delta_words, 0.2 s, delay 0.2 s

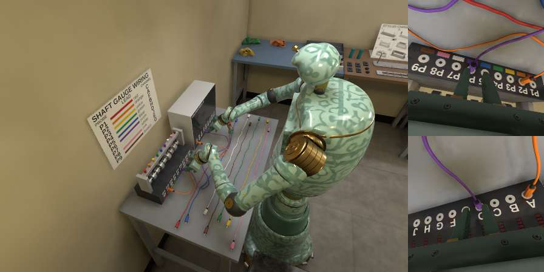R -7 948 1071, -58 76 29, -46 -2 -89, 23. L -137 944 761, -60 77 19, -31 -1 -95, 23. Base. Camera 1014, -3 68 73, 100 5 0

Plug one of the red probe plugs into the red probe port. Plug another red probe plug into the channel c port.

R right 33 up 14 away 17 cw 18 L right 6 up 19 near 59 ccw 18 B500500500
